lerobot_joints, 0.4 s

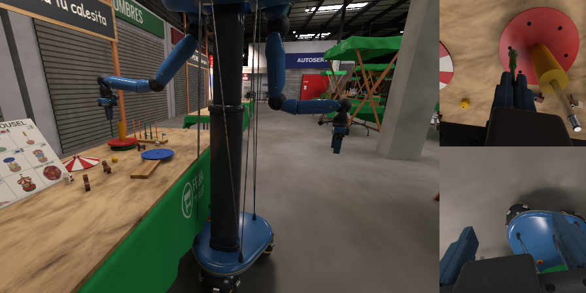R joints 96 -1 95 0 -94 4, 42 -562 856, 0 0 -100, -98 18 0, 94. L joints 98 35 64 0 -100 -32, 0 768 974, 1 0 -100, 91 -40 1, 6. Torso joints 793. Base. Camera -1096 -176 1168, 94 20 -28, 21 -98 1
{"right_j1.pos": 96.2, "right_j2.pos": -1.3, "right_j3.pos": 95.5, "right_j4.pos": -0.1, "right_j5.pos": -94.0, "right_j6.pos": 4.0, "right_grip.pos": 100, "left_j1.pos": 98.3, "left_j2.pos": 35.3, "left_j3.pos": 64.1, "left_j4.pos": 0.3, "left_j5.pos": -99.5, "left_j6.pos": -32.1, "left_grip.pos": 6, "t1.pos": 792.9, "forward.pos": 0.0, "left.pos": 0.0, "turn_left.pos": 0.0}

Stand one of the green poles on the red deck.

{"right_j1.pos": 96.2, "right_j2.pos": -1.3, "right_j3.pos": 95.5, "right_j4.pos": -0.1, "right_j5.pos": -94.0, "right_j6.pos": 4.0, "right_grip.pos": 100, "left_j1.pos": 99.1, "left_j2.pos": 34.8, "left_j3.pos": 63.0, "left_j4.pos": 0.1, "left_j5.pos": -97.9, "left_j6.pos": -33.0, "left_grip.pos": 0, "t1.pos": 792.9, "forward.pos": 0.2, "left.pos": 0.1, "turn_left.pos": 0.0}
